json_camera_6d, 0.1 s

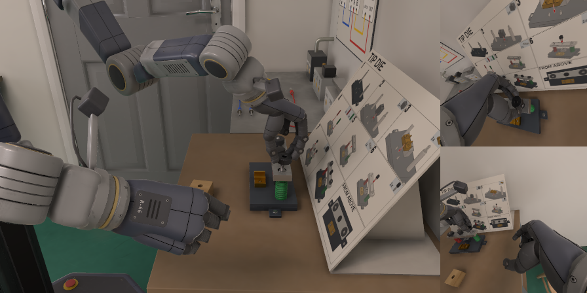R -29 90 527, 26 27 93, 95 12 -30, 31, tips 15 15 125, 15 79 125, 6 44 74, -10 40 66, -21 39 60. L 124 15 740, 3 89 45, -89 23 -38, 23, tips 15 -27 124, 24 -65 126, 6 -64 125, -10 -43 56, -22 -42 51. Base. Camera 468, -3 -89 -45
{"right": {"position": [-0.029, 0.090, 0.527], "rotation": [0.188, -0.956, 0.226, 0.948, 0.116, -0.297], "gripper": 0.031, "thumb": [0.015, 0.015, 0.125], "index": [0.015, 0.079, 0.125], "middle": [0.006, 0.044, 0.074], "ring": [-0.010, 0.040, 0.066], "little": [-0.021, 0.039, 0.060]}, "left": {"position": [0.124, 0.015, 0.740], "rotation": [0.445, 0.388, -0.807, -0.895, 0.227, -0.384], "gripper": 0.023, "thumb": [0.015, -0.027, 0.124], "index": [0.024, -0.065, 0.126], "middle": [0.006, -0.064, 0.125], "ring": [-0.010, -0.043, 0.056], "little": [-0.022, -0.042, 0.051]}, "base": [0.000, 0.000, 0.000]}

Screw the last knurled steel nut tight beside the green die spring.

{"right": {"position": [-0.029, 0.089, 0.528], "rotation": [0.188, -0.956, 0.225, 0.948, 0.116, -0.297], "gripper": 0.031, "thumb": [0.015, 0.015, 0.125], "index": [0.015, 0.079, 0.126], "middle": [0.006, 0.044, 0.074], "ring": [-0.010, 0.040, 0.066], "little": [-0.021, 0.039, 0.060]}, "left": {"position": [0.123, 0.014, 0.741], "rotation": [0.445, 0.388, -0.807, -0.895, 0.227, -0.384], "gripper": 0.009, "thumb": [0.016, -0.039, 0.121], "index": [0.023, -0.058, 0.124], "middle": [0.005, -0.060, 0.123], "ring": [-0.010, -0.043, 0.056], "little": [-0.021, -0.041, 0.051]}, "base": [0.000, 0.000, 0.000]}
